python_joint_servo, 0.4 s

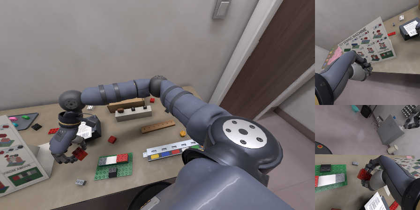R joints 79 18 -81 95 101 -66 -37, 436 78 115, 1 0 -100, -32 95 0, 26, tips 15 24 124, 24 66 125, 7 66 125, -10 43 56, -22 42 51. L joints 136 93 -106 133 85 -85 40, 397 360 266, 0 0 -100, -100 0 0, 0, tips 15 -41 124, 23 -50 125, 6 -49 125, -10 -41 60, -22 -40 55. Torso joints 577. Base. Head -42 46. Camera 110 -54 550, 52 -47 -72, -67 -74 0
right.servo_j([1.375, 0.316, -1.408, 1.651, 1.762, -1.151, -0.652])
right.gripper.move(0.026)
right.move_thumb(0.015, 0.024, 0.124)
right.move_index(0.024, 0.066, 0.125)
right.move_middle(0.007, 0.066, 0.125)
right.move_ring(-0.010, 0.043, 0.056)
right.move_little(-0.022, 0.042, 0.051)
left.servo_j([2.369, 1.629, -1.854, 2.313, 1.475, -1.479, 0.691])
left.gripper.move(0.000)
left.move_thumb(0.015, -0.041, 0.124)
left.move_index(0.023, -0.050, 0.125)
left.move_middle(0.006, -0.049, 0.125)
left.move_ring(-0.010, -0.041, 0.060)
left.move_little(-0.022, -0.040, 0.055)
torso.move(0.577)
base.move(0.000, 0.000, 0.000)
head.move(-0.734, 0.800)

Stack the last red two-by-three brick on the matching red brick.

right.servo_j([1.354, 0.458, -1.383, 1.828, 1.897, -1.287, -0.900])
right.gripper.move(0.012)
right.move_thumb(0.017, 0.044, 0.119)
right.move_index(0.023, 0.056, 0.122)
right.move_middle(0.006, 0.055, 0.121)
right.move_little(-0.022, 0.042, 0.050)
left.servo_j([2.371, 1.628, -1.853, 2.313, 1.476, -1.481, 0.691])
left.move_thumb(0.015, -0.043, 0.123)
left.move_index(0.023, -0.049, 0.125)
left.move_middle(0.006, -0.048, 0.124)
left.move_ring(-0.010, -0.041, 0.059)
left.move_little(-0.021, -0.040, 0.054)
